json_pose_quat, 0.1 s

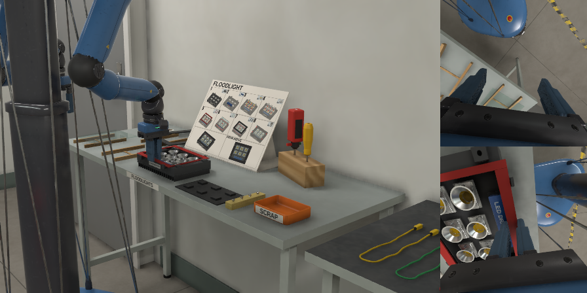R 171 -226 60, 1 1 -100, -87 49 -1, 16. L 251 209 182, 0 0 -100, 0 100 0, 94. Base. Camera -1382 -1039 557, 91 34 -26, 35 -94 0
{"right": {"position": [0.171, -0.226, 0.060], "rotation": [0.009, -0.503, 0.864, 0.000], "gripper": 0.016}, "left": {"position": [0.251, 0.209, 0.182], "rotation": [0.001, 0.000, 1.000, 0.001], "gripper": 0.094}, "base": [0.000, 0.000, 0.000]}

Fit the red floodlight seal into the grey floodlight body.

{"right": {"position": [0.169, -0.227, 0.056], "rotation": [-0.010, -0.499, 0.867, -0.005], "gripper": 0.008}, "left": {"position": [0.251, 0.208, 0.182]}}
